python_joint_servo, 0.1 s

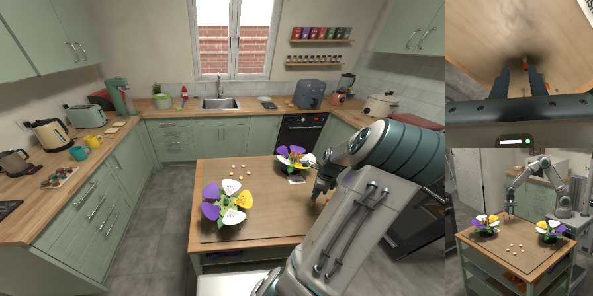R joints 53 27 14 107 -8 47 -85, 422 -319 118, 0 0 -100, 78 -63 0, 30. Torso joints 580. Base. Camera 11 144 707, 81 -5 -59, -6 -100 0
arm.servo_j([0.919, 0.469, 0.248, 1.870, -0.148, 0.821, -1.488])
arm.gripper.move(0.030)
torso.move(0.580)
base.move(0.000, 0.000, 0.000)

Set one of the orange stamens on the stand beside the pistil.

arm.servo_j([0.941, 0.505, 0.243, 1.833, -0.152, 0.814, -1.524])
